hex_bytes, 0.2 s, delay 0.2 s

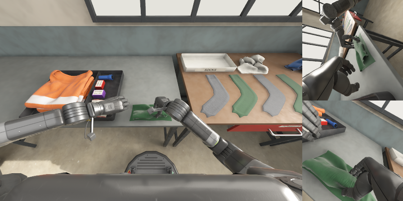R 32 528 304, -20 98 3, -18 -7 98, 37, tips 21 4 124, 22 58 128, 3 54 128, -13 54 122, -27 49 109. L -167 481 292, 0 81 58, -98 12 -17, 35, tips 15 -22 124, 21 -72 125, 4 -72 125, -12 -72 122, -28 -74 109. Base. Head 0 52. Camera 561, 0 82 58, 100 0 0

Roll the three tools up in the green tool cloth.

7FC7E6828820800806C45800800800800800800800800800800800800800800800800800800800800800A2F800800800800800800800800800800800800800800800800800800800800
